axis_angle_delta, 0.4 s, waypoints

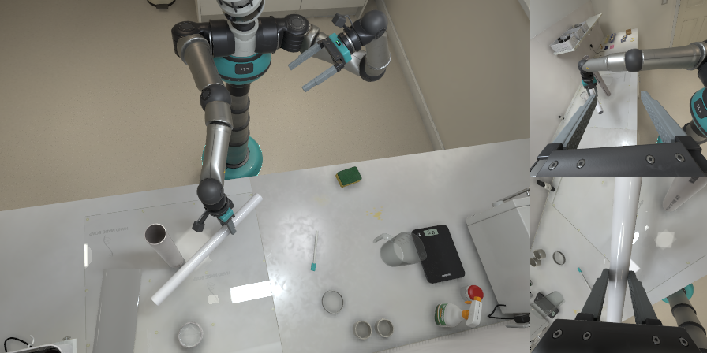R 615 -138 276, 21 19 -96, -77 -57 -29, 33. L 309 101 606, 25 -83 -49, -97 -18 -19, 80. Camera 883 -201 1392, -35 18 -92, 19 98 11

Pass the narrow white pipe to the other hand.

right position: 0.0 0.0 9.9; rotation: -0.64 -0.77 0.02 0.3; gripper: 0.0
left position: 0.0 0.0 9.9
